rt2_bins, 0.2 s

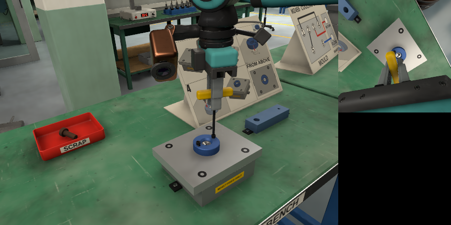R 682 52 180, 0 0 -100, -71 70 0, 15. Camera 457 479 422, 56 -68 -48, -79 -60 -7

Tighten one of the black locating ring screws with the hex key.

0 128 128 129 128 127 211 255
